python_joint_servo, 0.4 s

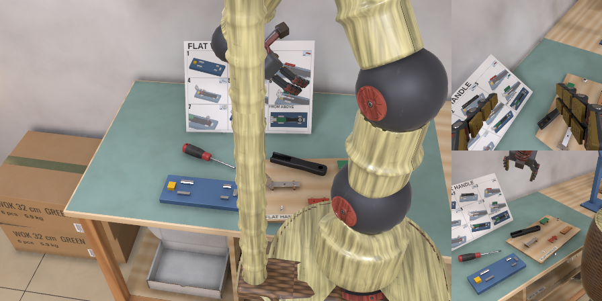R joints -42 -2 28 118 -72 48 -27, 504 168 372, 62 -39 -68, -71 -65 -28, 101. Torso joints 254. Camera -504 127 1080, 70 15 -70, 15 -99 -6
arm.servo_j([-0.739, -0.039, 0.488, 2.063, -1.251, 0.841, -0.463])
arm.gripper.move(0.101)
torso.move(0.254)

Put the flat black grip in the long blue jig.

arm.servo_j([-0.632, 0.056, 0.438, 1.941, -0.842, 0.839, -0.358])
arm.gripper.move(0.054)
